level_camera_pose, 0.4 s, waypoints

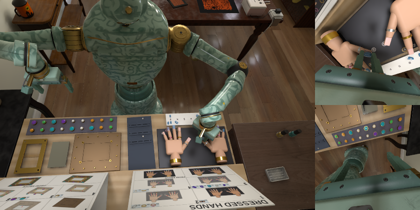R -389 650 407, 1 100 2, -100 1 -6, 110. L 261 822 269, 12 98 -12, -71 17 69, 22. Base. Camera 1682, 5 88 47, 100 -5 0
R403662352501600502400501494110 L565705317512598488429517569022 B500500500

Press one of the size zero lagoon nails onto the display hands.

L565708318512598488429517569019
